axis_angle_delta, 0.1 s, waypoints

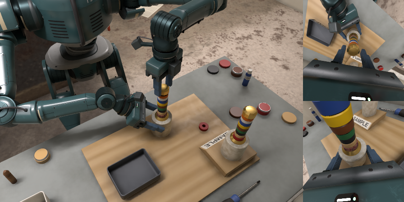R 448 168 70, 34 78 -53, 92 -40 1, 71. L 450 173 233, 1 0 -100, -46 89 0, 45. Base. Camera 932 -81 784, -60 27 -75, 40 92 0

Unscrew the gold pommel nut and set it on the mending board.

right position: 0.1 0.0 0.0; rotation: 0.50 0.84 -0.20 0.4; gripper: 6.2
left position: 0.0 0.0 -0.1; rotation: 0.01 0.01 -1.00 40.3
base: 0.0 0.0 0.0
